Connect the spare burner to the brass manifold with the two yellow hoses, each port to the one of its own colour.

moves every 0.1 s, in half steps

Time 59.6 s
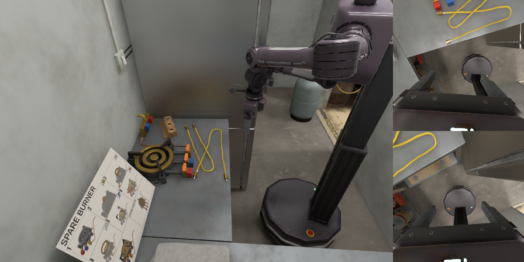C538 R580668530500600500544500590110e664644534 L547649446500600500543500590110e578554385

R504498501 L504498501
R504504501 L504504501
R502518501e496518501 L502516501e498516501
R502528501e496532499 L502526501e500530500
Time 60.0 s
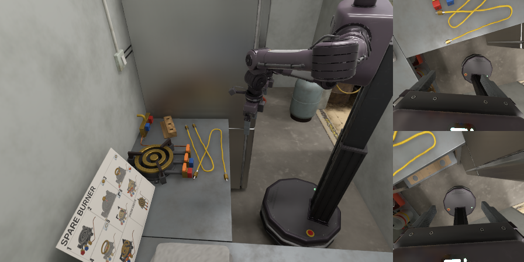C538 R580671530500600500544500590110e664645535 L547652446500600500543500590110e578555385

R502528501e494532498 L504526501e500532500
R502514501e496518499 L504514501e499516502
R504504501
hold
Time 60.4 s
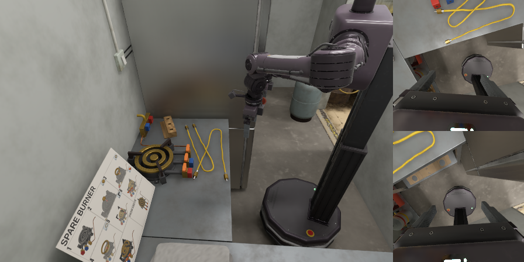C538 R579674530500600500544500590110e664650534 L547654446500600500544500590110e578560385

hold
hold
hold
hold
Re497502518
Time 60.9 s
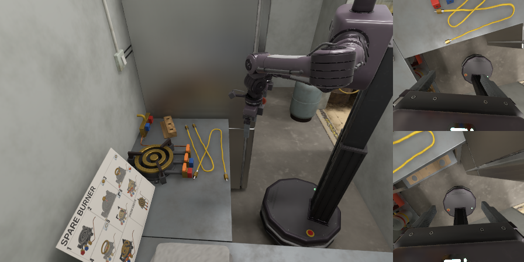C538 R580674530500600500544500590110e664650534 L547655446500600500544500590110e578560385

Re499504527
hold
hold
hold
hold
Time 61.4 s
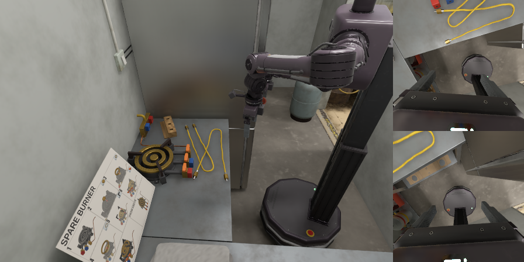C538 R580674530500600500544500590110e664650538 L547655446500600500544500590110e578560385

B501500503
B504501510
B508503519
B511505528
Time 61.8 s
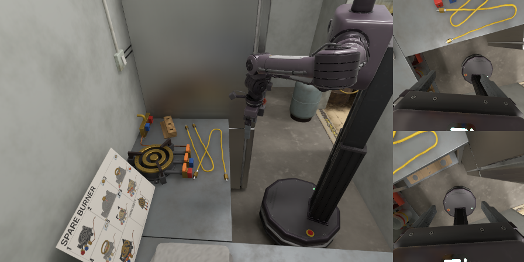C538 R577674528500600500541500591110e661650538 L547654443500600500541500591110e579560383

B514506536
B517506543
B520508550
B523509557
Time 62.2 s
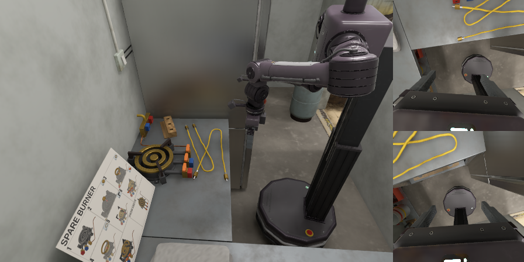C538 R564674516500600500529500596110e646650538 L545655428500600500529500596110e586560373

B525510562
B526511567
B528512572
B529512575
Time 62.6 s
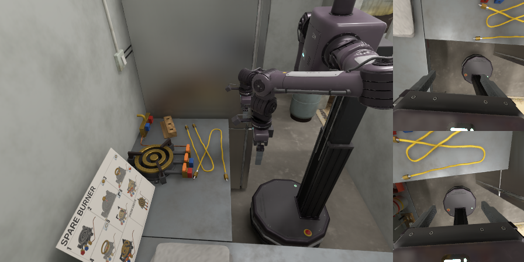C538 R547674496500600500508500600110e623650533 L547655406500600500508500600110e598560360

B531513578
B531514579
B531514580
B531513580
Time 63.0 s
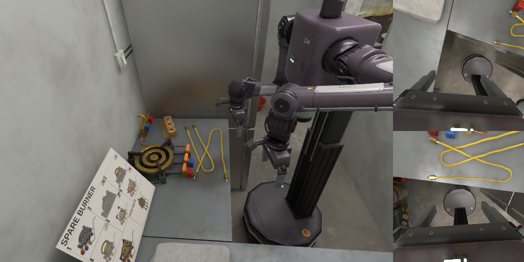C538 R533674467500600500484500599110e598650522 L555655380500600500484500599110e616560347

B531513579
L503498503 B530513577
B529512574
B527511570
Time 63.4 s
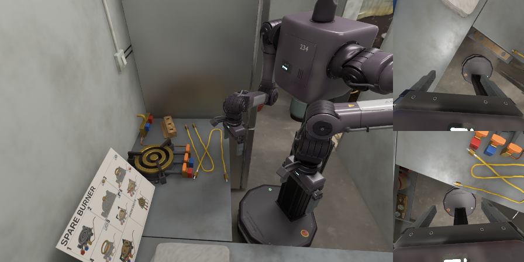C538 R527674437500600500461500592110e577650506 L569655357500600500461500592110e636560340

B526511566
B524510560
B521509554
B518507547
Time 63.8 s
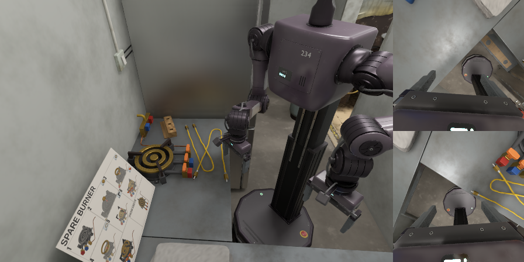C538 R528674412500600500444500583110e563650490 L583655341500600500444500583110e652560338

B516506540
B513505533
B510504525
B506502516
